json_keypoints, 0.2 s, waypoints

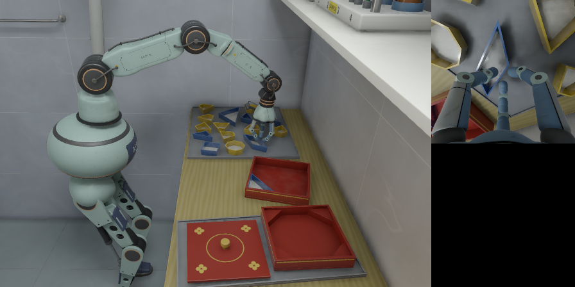R 609 86 45, -9 -2 -100, 95 31 -9, 22, tips 0 -19 146, 16 9 147, -17 10 147. Base. Camera 392 -1236 773, 2 87 -50, 100 -1 1
{"arm": {"points": [619.7, 88.9, 164.2, 589.5, 79.9, 46.5, 629.1, 93.0, 42.8], "thumb": [0.0, -18.7, 146.3], "index": [16.3, 9.4, 146.5], "middle": [-16.7, 9.7, 146.5]}, "base": [0.0, 0.0, 0.000]}

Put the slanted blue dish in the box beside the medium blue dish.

{"arm": {"points": [618.4, 88.9, 154.3, 589.6, 80.0, 36.3, 629.0, 93.0, 33.0], "thumb": [0.0, -19.9, 146.6], "index": [16.5, 9.3, 146.5], "middle": [-16.8, 9.9, 146.5]}, "base": [-0.7, -0.2, 0.000]}
